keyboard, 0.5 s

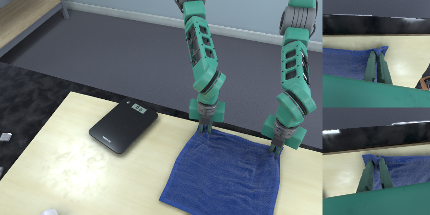R 103 800 593, 0 100 0, 98 0 -21, 17. L 319 801 496, 0 100 0, 81 0 -59, 7. Base. Camera 993, -5 74 67, 100 7 0

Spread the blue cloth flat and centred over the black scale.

R> d2 f3 s1 x10 L> a2 f3 w1 x2
